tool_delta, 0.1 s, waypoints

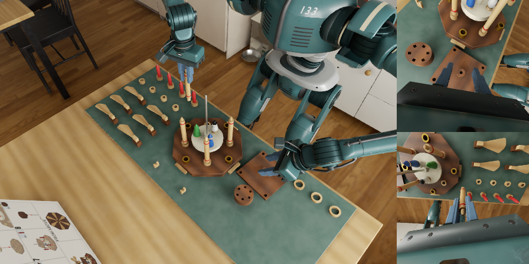R -65 627 697, 0 100 0, -88 0 48, 14. L 170 762 453, -53 78 32, 50 -2 87, 46. Base. Camera 833, -4 79 61, 100 5 0

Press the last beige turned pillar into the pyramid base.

R515443534500501489486 L500500500 B500500500
